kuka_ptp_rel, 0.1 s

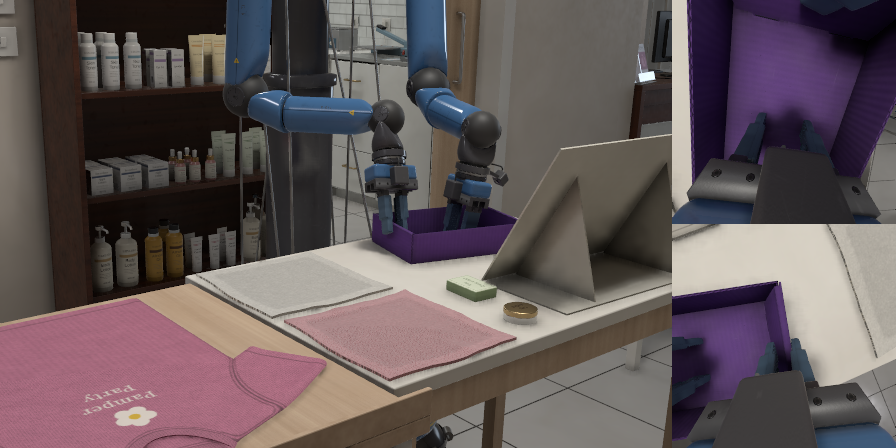R joints -34 -11 103 -21 -78 44, 398 -91 830, 39 -16 -91, -16 -98 10, 22. L joints -19 4 84 11 -86 -80, 427 49 797, -3 -19 -98, -99 15 0, 50. Torso joints 760. Base. Camera 1690 -1089 1272, -80 53 -26, 55 84 2

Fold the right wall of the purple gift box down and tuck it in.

R: PTP_REL {A1 -0.24, A2 -0.05, A3 0.64, A4 -0.10, A5 -0.68, A6 -0.03}
R: GRIP(13.9)
L: PTP_REL {A1 -0.08, A2 -0.19, A3 0.92, A4 -0.03, A5 -0.66, A6 0.20}
L: GRIP(49.7)
